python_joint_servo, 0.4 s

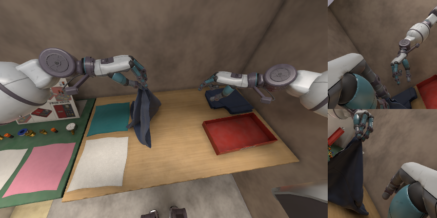R joints 67 89 -62 125 128 -24 -50, 551 -275 313, 26 39 -88, 50 72 47, 37, tips 21 18 153, 21 98 155, 9 54 93. L joints 79 62 -60 127 116 -33 -34, 538 36 410, 12 -58 -80, -15 79 -59, 0, tips 20 -47 154, 31 -64 155, 6 -61 154. Torso joints 526. Base. Camera 157 -9 696, 64 -7 -77, -12 -99 0
right.servo_j([1.173, 1.549, -1.083, 2.185, 2.229, -0.423, -0.872])
right.gripper.move(0.037)
right.move_thumb(0.021, 0.018, 0.153)
right.move_index(0.021, 0.098, 0.155)
right.move_middle(0.009, 0.054, 0.093)
left.servo_j([1.370, 1.083, -1.049, 2.209, 2.019, -0.579, -0.596])
left.gripper.move(0.000)
left.move_thumb(0.020, -0.047, 0.154)
left.move_index(0.031, -0.064, 0.155)
left.move_middle(0.006, -0.061, 0.154)
torso.move(0.526)
base.move(0.000, 0.000, 0.000)

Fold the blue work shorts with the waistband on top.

right.servo_j([1.195, 1.530, -1.067, 2.195, 2.133, -0.370, -0.727])
right.move_index(0.021, 0.099, 0.155)
left.servo_j([1.440, 1.053, -1.016, 2.158, 2.065, -0.599, -0.564])
left.move_thumb(0.025, -0.080, 0.139)
left.move_index(0.028, -0.040, 0.144)
left.move_middle(0.007, -0.052, 0.149)
